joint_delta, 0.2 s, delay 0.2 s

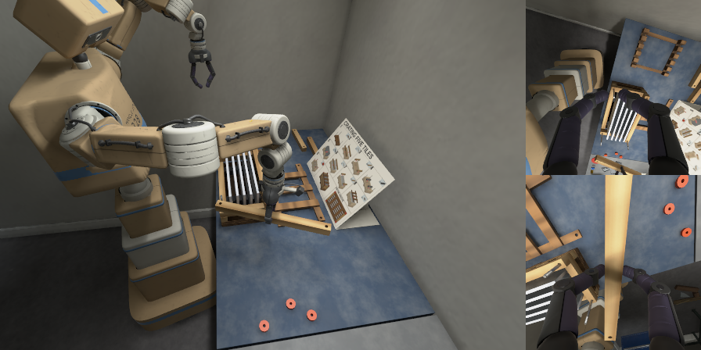R joints 112 49 -123 82 -76 16 -111, 421 -439 216, 0 0 -100, -61 -79 0, 19, tips 0 -18 145, 0 18 145. L joints 141 19 -123 98 -70 45 -15, 385 205 392, 0 0 -100, 100 3 0, 14, tips 0 16 146, 0 -15 146. Torso joints 582. Base. Camera 199 -862 821, 30 67 -68, 92 -40 2

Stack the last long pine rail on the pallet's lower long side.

R504425536689531476972485t500525488i500464481 L499500500500501499501499t500499499i500501500 B500500500
